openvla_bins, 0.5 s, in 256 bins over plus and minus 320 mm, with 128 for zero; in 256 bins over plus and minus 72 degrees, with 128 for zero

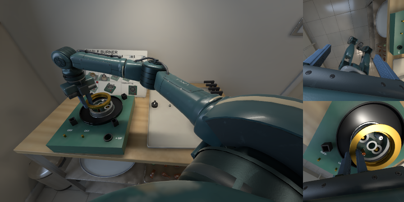R -289 14 518, 0 77 64, 63 -50 60, 14. L -373 119 51, 0 77 64, 49 -56 67, 110. Base. Head -41 40. Camera 1334, 0 -77 -64

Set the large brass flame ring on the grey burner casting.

128 133 133 128 128 128 1 128 128 128 128 128 128 255 128 128 128 128 128
